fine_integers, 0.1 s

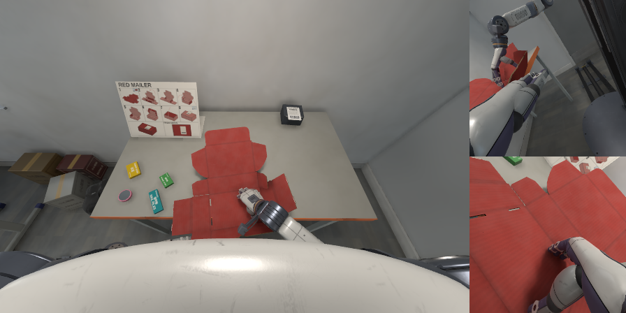R 326 -51 796, 2 1 -100, 86 51 2, 96, tips 15 -8 123, 21 106 124, 4 107 126, -13 107 121, -28 104 103. L 133 222 752, 0 -35 -94, -16 93 -34, 30, tips 56 -104 75, 27 -143 97, 4 -154 102, -18 -145 97, -40 -123 85. Base. Head 0 56. Camera 119 1 1496, 56 0 -83, 0 -100 0
32626,-5142,79570,15410,27211,277,9600,1506,-838,12323,2144,10562,12423,400,10730,12555,-1267,10666,12149,-2815,10356,10270,13296,22151,75186,2460,-30589,5459,2965,5592,-10377,7452,2703,-14324,9704,425,-15362,10175,-1798,-14530,9746,-3985,-12278,8512,0,0,0,-5,9760

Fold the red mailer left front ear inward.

31888,-5638,78052,15611,27562,-665,8503,1437,-700,12381,2159,10583,12444,415,8053,12779,-1275,10690,12110,-2845,10515,10233,18192,22624,76797,1855,-30249,5263,2952,5624,-10377,7466,2709,-14335,9691,425,-15365,10171,-1786,-14493,9705,-4007,-12283,8504,-5,9,-2,-20,9759
